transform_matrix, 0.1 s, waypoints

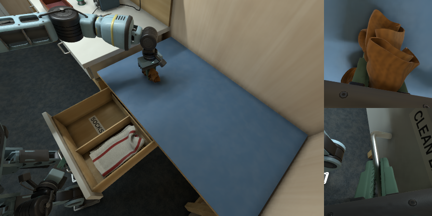R 165 -11 720, 18 81 -55, 74 26 62, 10. L 669 231 853, 1 -7 -100, -99 -16 0, 20. Base. Camera 487 -290 1426, 24 47 -85, 93 -37 6
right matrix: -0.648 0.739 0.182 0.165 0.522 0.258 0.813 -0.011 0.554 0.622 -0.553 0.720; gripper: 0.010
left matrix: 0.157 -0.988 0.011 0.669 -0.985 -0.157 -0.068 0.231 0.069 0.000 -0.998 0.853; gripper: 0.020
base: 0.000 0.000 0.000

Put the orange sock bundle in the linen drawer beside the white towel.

right matrix: -0.640 0.748 0.178 0.160 0.521 0.251 0.816 -0.010 0.566 0.615 -0.549 0.721; gripper: 0.000
left matrix: 0.156 -0.988 0.014 0.667 -0.985 -0.157 -0.065 0.230 0.067 -0.003 -0.998 0.858; gripper: 0.012
